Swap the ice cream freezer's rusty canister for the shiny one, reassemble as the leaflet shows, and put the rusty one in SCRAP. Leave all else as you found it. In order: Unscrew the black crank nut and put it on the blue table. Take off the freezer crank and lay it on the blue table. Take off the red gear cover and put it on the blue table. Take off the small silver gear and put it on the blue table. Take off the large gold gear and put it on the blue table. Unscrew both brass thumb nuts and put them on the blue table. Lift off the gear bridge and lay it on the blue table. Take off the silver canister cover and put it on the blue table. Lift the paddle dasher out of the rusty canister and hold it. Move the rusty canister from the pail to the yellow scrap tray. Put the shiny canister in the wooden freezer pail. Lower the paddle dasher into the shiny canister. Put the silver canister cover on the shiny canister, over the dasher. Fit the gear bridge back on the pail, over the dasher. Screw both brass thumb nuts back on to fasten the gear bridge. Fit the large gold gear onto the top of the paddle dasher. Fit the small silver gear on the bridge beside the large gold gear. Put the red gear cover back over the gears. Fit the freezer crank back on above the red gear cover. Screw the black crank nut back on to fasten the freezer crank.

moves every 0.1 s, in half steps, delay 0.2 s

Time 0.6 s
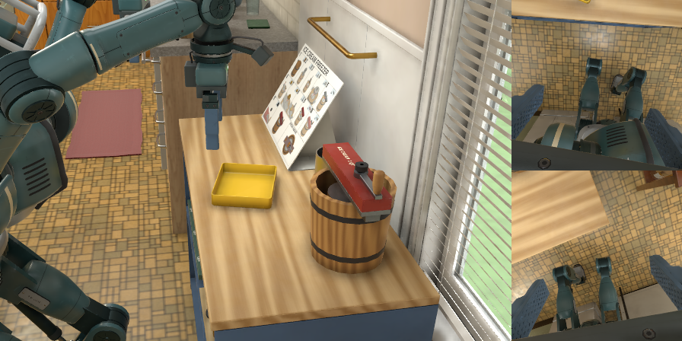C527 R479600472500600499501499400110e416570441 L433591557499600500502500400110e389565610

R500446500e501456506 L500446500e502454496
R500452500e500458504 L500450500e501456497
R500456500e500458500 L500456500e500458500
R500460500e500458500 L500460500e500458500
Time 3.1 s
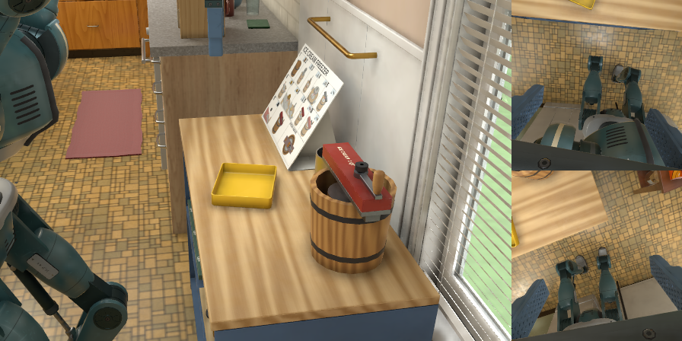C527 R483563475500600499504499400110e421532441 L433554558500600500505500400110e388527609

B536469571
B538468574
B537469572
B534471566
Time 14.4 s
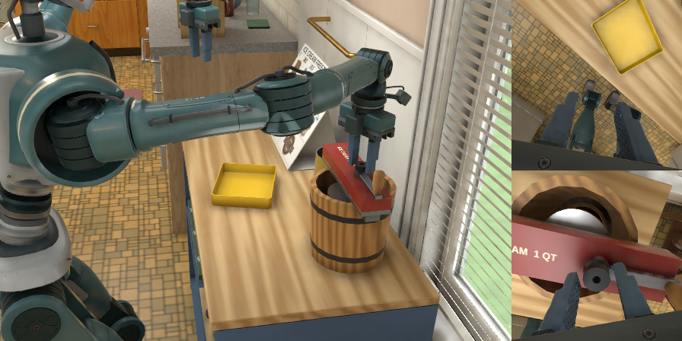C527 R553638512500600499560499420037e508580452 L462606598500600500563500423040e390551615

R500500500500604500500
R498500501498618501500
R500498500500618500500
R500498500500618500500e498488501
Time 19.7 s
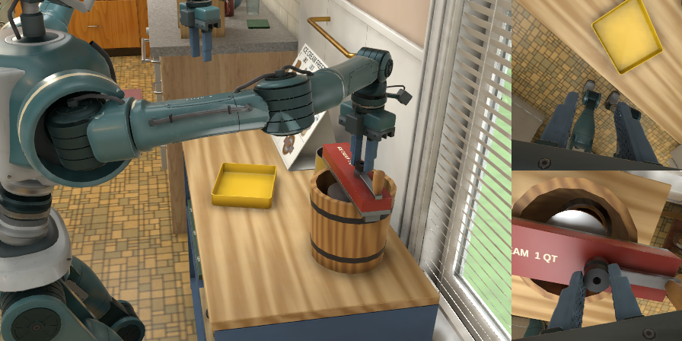C527 R553637512500600500560500420026e508580452 L462606598500600500563500423040e390551615

R497500499500500500511
hold
hold
hold
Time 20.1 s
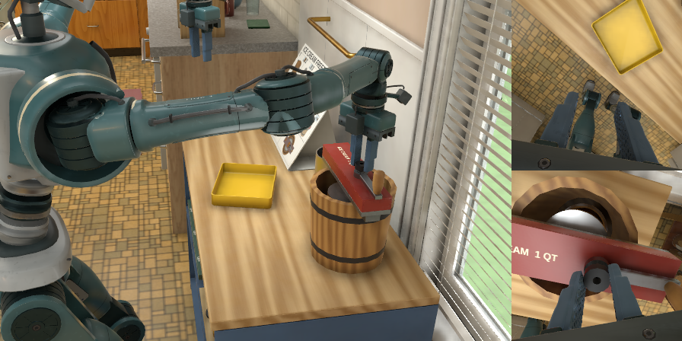C527 R553637512500600500561500421031e508580452 L462606598500600500563500423040e390551615

R502500499501526502500
R502500499501572502500
R500500500500606500500
R500500500500618500500
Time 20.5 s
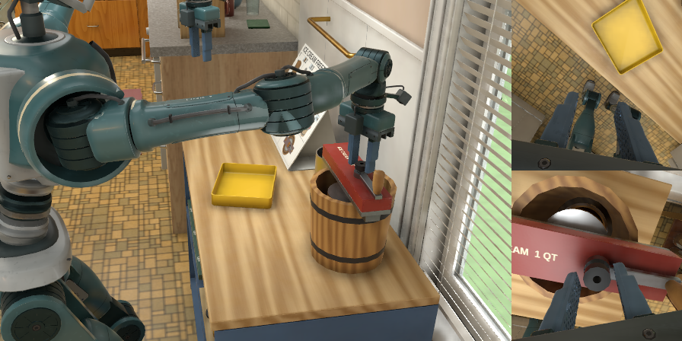C527 R553637512500600500556500417037e508580452 L462606598500600500563500423040e390551615

R500500500500618500500
R500500500499618503500
R500500500499618503500e497490502
R500500500500618500500
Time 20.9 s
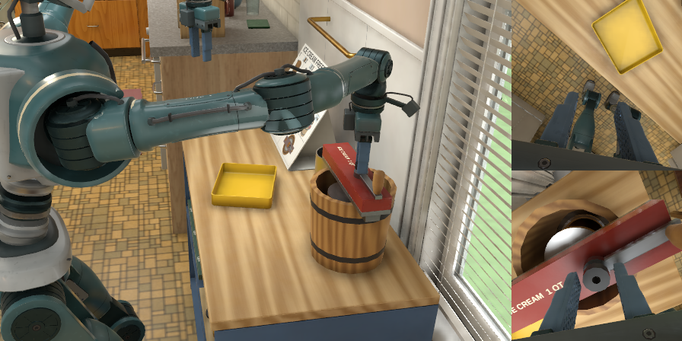C527 R553637512500600500478500402037e508579452 L462606598500600500563500423040e390551615

R498500501500618500500
R500500500500618500500
R501500502500618500500
R501500502500618500500
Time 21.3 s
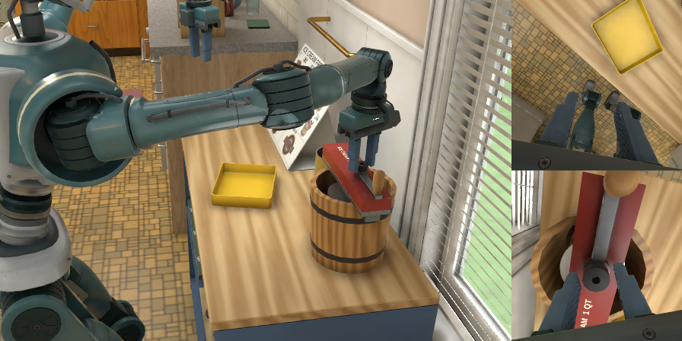C527 R553637512500600500412500452037e508578452 L462606598500600500563500423040e390551615

R500500500501618502500e498488504
R500500500501618502500
R500500500500618500500
R500500500498618501500
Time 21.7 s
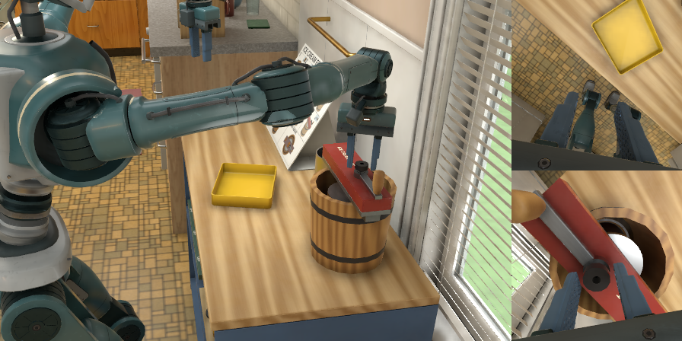C527 R553638512500600500406500535037e507576453 L462606598500600500563500423040e390551615

R500500500498618501500
R500500500500618500500
R500500500500618500500e497486502
R500500500501618502500
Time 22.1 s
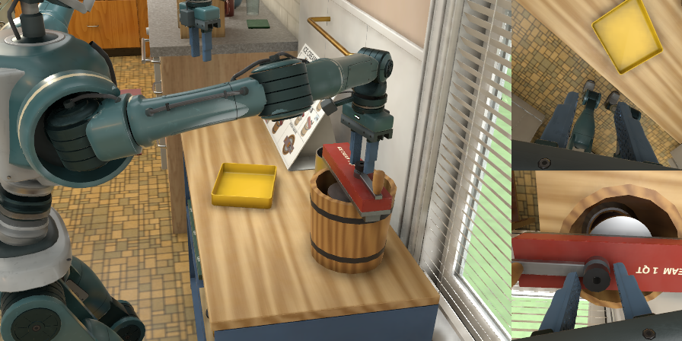C527 R553638512500600500465500594037e507574454 L462606598500600500563500423040e390551615

R500498500501618502500
R500500500500618500500
R500500500500592500463
R500500500500548500500
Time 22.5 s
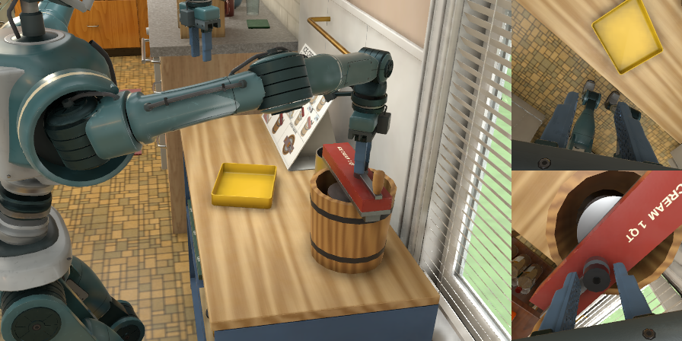C527 R553637512500600500548500588037e507572454 L462606598500600500563500423040e390551615

hold
hold
hold
hold
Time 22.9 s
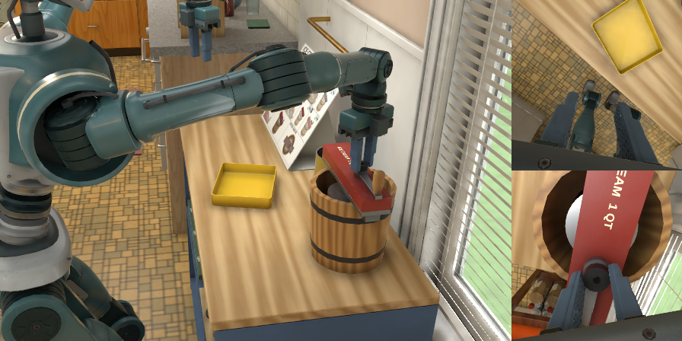C527 R553637512500600500580500560027e506571454 L462606598500600500563500423040e390551615

R500500500500474500500
R500500500500428500500
R500500500500394500500
R500500500500384500500e500504500
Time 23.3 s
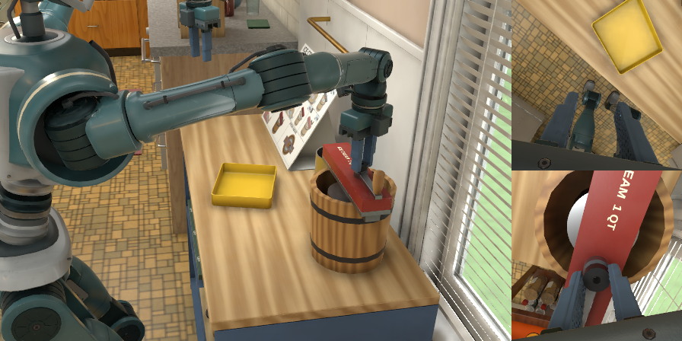C527 R553637512500600500571500570026e506571454 L462606598500600500563500423040e390551615

R500500500499382498500
R500500500499382498500
R500500500500382500500
R500500500502382499500
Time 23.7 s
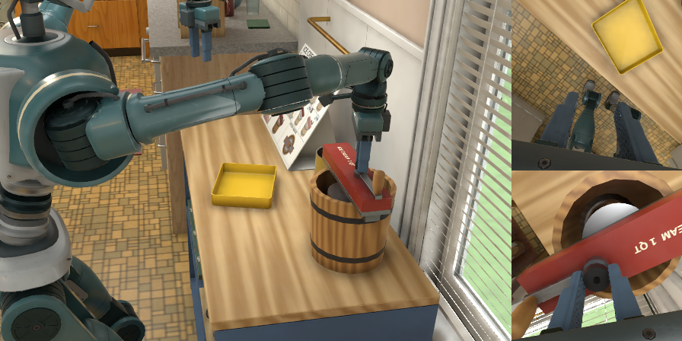C527 R553637512500600500495500600026e507573454 L462606598500600500563500423040e390551615

R500500500502382499500
R500500500502382499500
R500500500502382499500
R500500500501382497500
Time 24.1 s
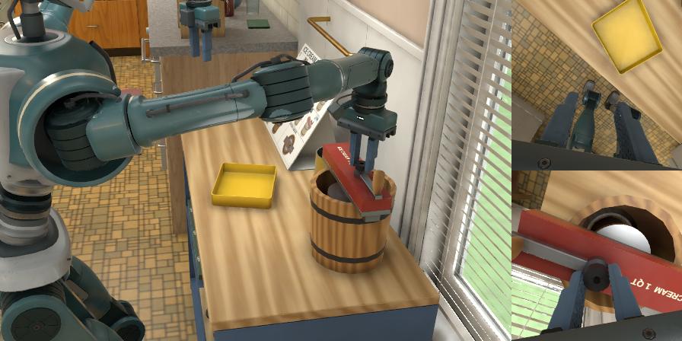C527 R553637512500600500421500562026e507575453 L462606598500600500563500423040e390551615

R500500500501382497500e503502501
R500500500500382500500
R500500500499380498500
R500500500501382497500
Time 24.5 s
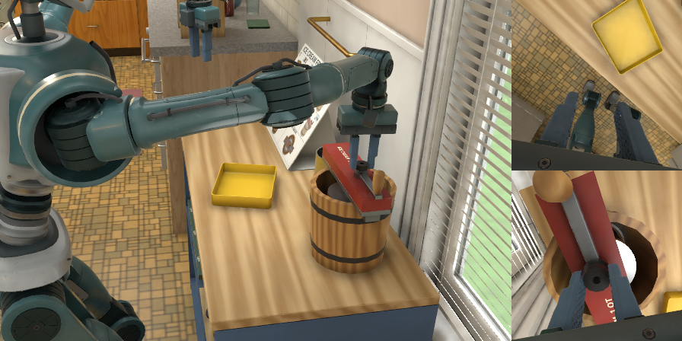C527 R553637512500600500402500481026e508577453 L462606598500600500563500423040e390551615

R500500500502384499500
R500500500502382499500
R500500500502380499500
R500500500502380499500e501500497
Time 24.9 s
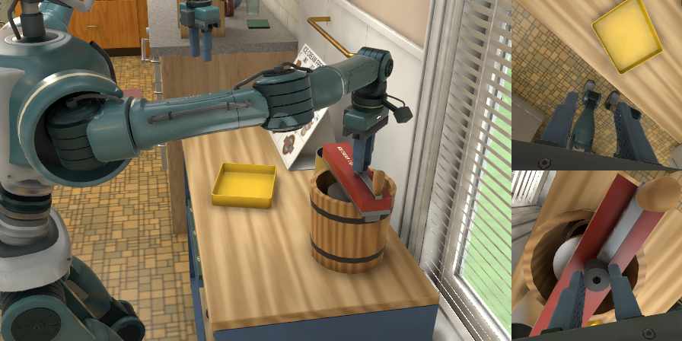C527 R553637512500600499450499414026e508579453 L462606598500600500563500423040e390551615

R500500500502382499500
R500500500502382499500
R500500500502408499500
R500500500502452499500
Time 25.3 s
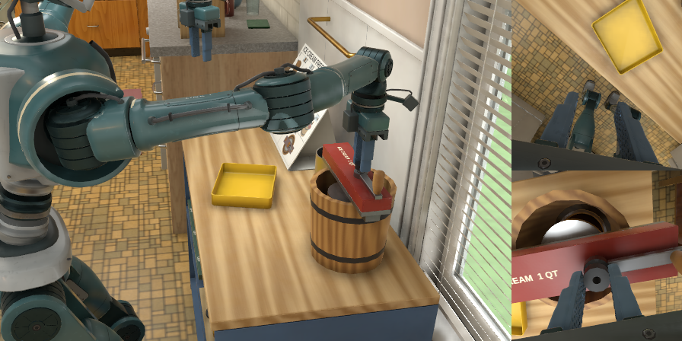C527 R553637512500600499533499406026e508579452 L462606598500600500563500423040e390551615

hold
hold
hold
R500500500501500502511
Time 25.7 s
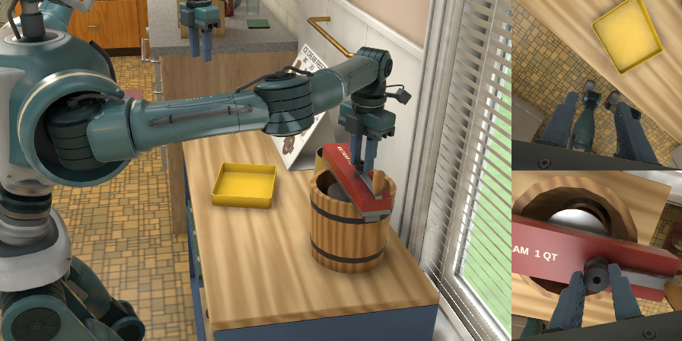C527 R553637512500600500561499421026e508580452 L462606598500600500563500423040e390551615

hold
hold
hold
R500500500500526500500
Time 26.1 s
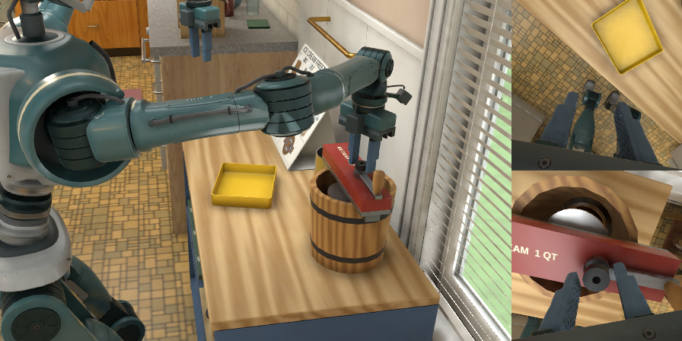C527 R553637512500600500561500421037e508580452 L462606598500600500563500423040e390551615

R500500500500572500500
R500500500500606500500
R500500500500616500500
R500500500500618500500e499490503
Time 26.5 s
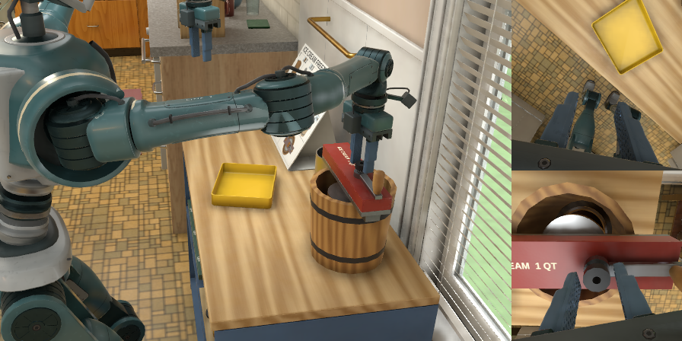C527 R553637512500600500532500405037e508580452 L462606598500600500563500423040e390551615

R500500500500618500500
R500498500501618502500
R500500500501618502500
R500500500498618501500
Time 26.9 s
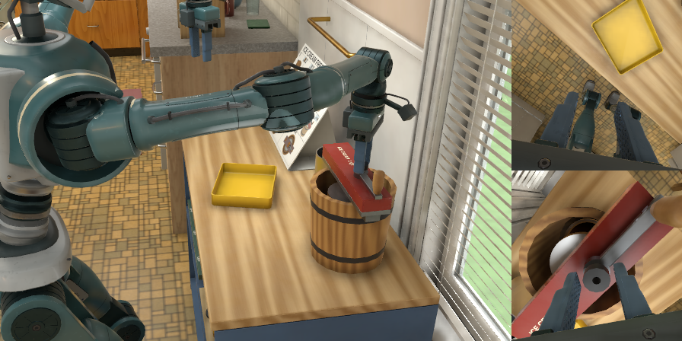C527 R553637512500600500449500414037e508579452 L462606598500600500563500423040e390551615

R501500502498618501500e497490506
R501498502500618500500
R500500500500618500500
R499502498501618502500
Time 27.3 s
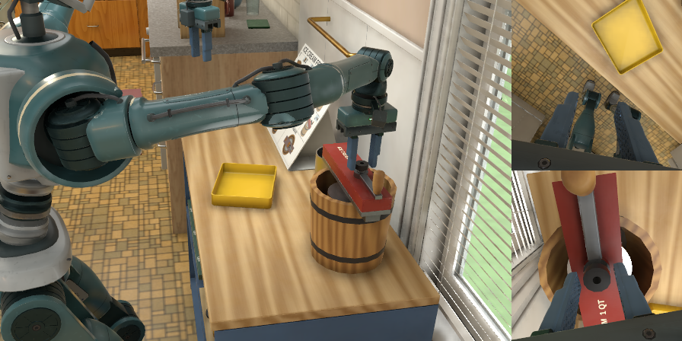C527 R553637512500600500402500482037e508577453 L462606598500600500563500423040e390551615

R500500500501618502500
R500498500500618500500e498486504
R500500500500618500500
R500500500500618500500
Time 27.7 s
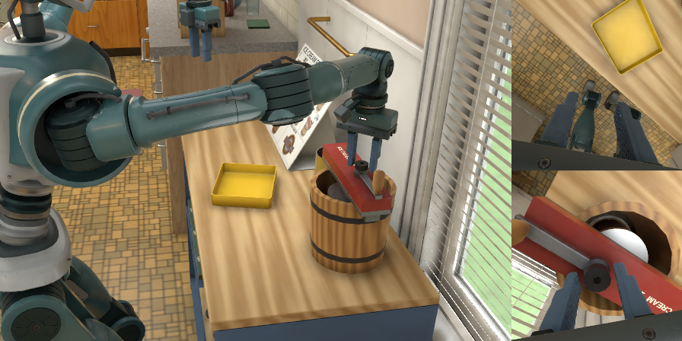C527 R553637512499600500422499563037e507576453 L462606598500600500563500423040e390551615

R500500500498620501500
R500500500498618501500
R500500500500618500500
R500500500501618502500e496484505
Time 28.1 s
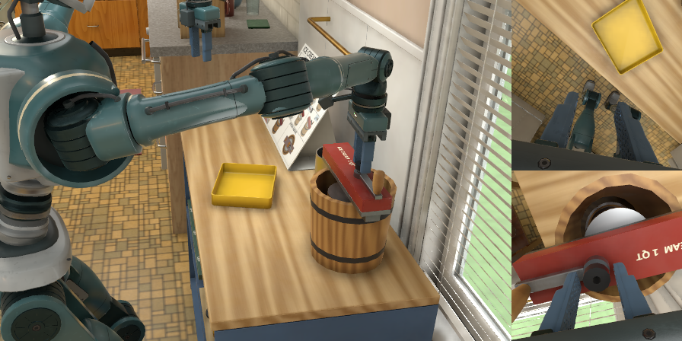C527 R553637512500600500497500600037e507574454 L462606598500600500563500423040e390551615

R500500500501618502500
R501498502500592500463
R498500501500548500500
hold
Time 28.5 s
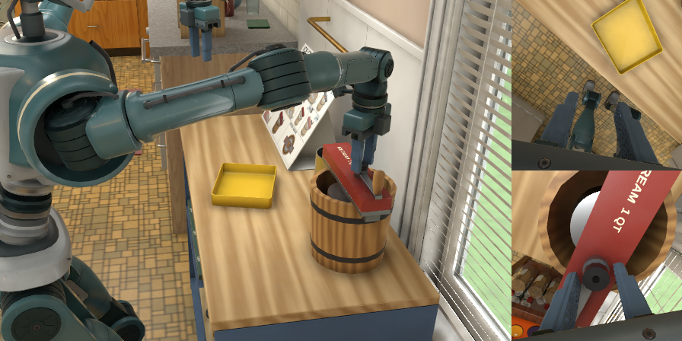C527 R553637512500600500572500570037e506571455 L462606598500600500563500423040e390551615

hold
hold
hold
R500500500500474500500
R500500500500426500500
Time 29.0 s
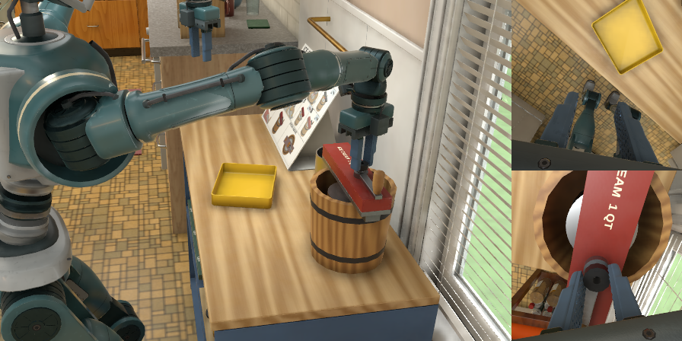C527 R553637512500600500580500560026e506570455 L462606598500600500563500423040e390551615

R500500500500392500500
R500500500500380500500
R500500500502378499500
R500500500501378497500
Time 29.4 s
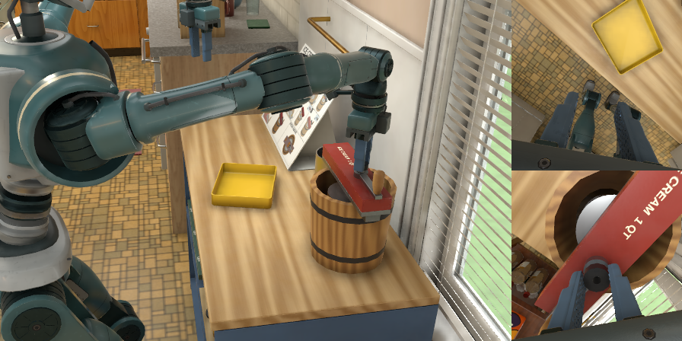C527 R553637512500600500536500593026e506572454 L462606598500600500563500423040e390551615

R501500502501378497500
R501500502502378499500
R501500502502378499500e502504499
R501498502502378499500
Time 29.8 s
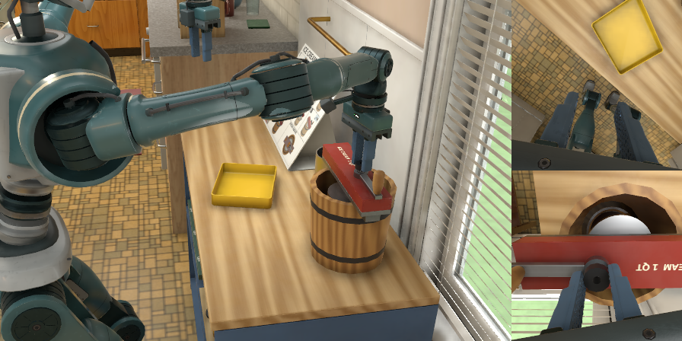C527 R553637512500600500450500587026e507575453 L462606598500600500563500423040e390551615

R501498502502378499500
R501498502502378499500
R501498502502378499500
R501498502502378499500
